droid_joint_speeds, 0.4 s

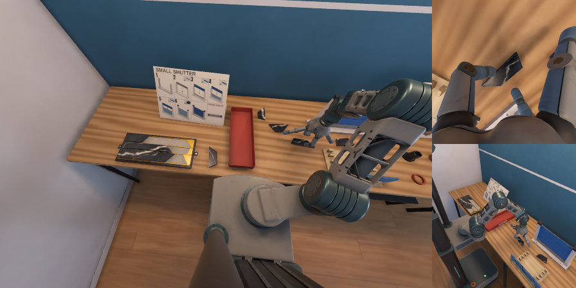R joints 78 -57 35 108 0 37 -14, 448 -301 820, 0 0 -100, 99 -13 0, 52, tips 0 -36 157, 124 0 138, 0 36 157, -124 0 139. Torso joints 581. Base. Head 6 63. Camera 3 169 1533, 45 4 -89, 10 -100 0

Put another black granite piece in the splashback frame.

[0.00, 0.00, 0.01, 0.00, 0.00, -0.01, 0.00, 0.67, 0.000, 0.000, 0.000, 0.000, 0.000, 0.000, 0.000, 0.000, 0.000, 0.000, 0.000, 0.000, 0.000, 0.000, 0.000, 0.000, 0.00, 0.00]
